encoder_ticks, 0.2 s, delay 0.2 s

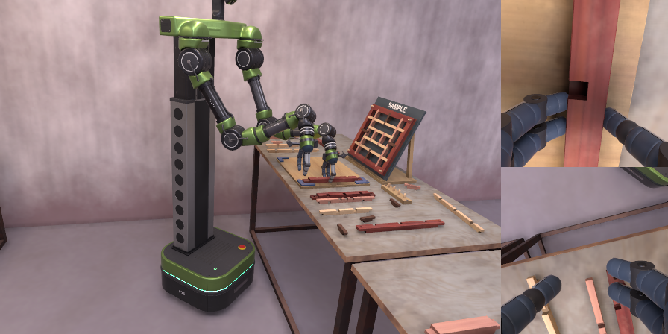R joints -17 25 96 -38 -102 -124, 611 -131 149, 0 0 -100, -60 80 1, 39, tips 0 -29 145, 12 27 147, -12 27 147. L joints -2 17 86 26 -72 135, 627 162 23, 2 3 -100, 71 -71 0, 24, tips 0 21 145, 12 -20 146, -12 -20 146. Torso joints 625. Base. Camera 1172 -1479 677, -49 80 -34, 84 54 5
1858,2334,3135,1618,892,633,39,0,-29,145,12,27,147,-12,27,147,2028,2244,3022,2344,1225,3582,24,0,21,145,12,-20,146,-12,-20,146,625,0,0,2048

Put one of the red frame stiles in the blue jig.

1858,2334,3134,1618,892,633,39,0,-29,145,12,27,147,-12,27,147,2026,2251,3002,2345,1237,3578,9,0,1,138,12,-3,139,-12,-4,140,625,0,0,2048
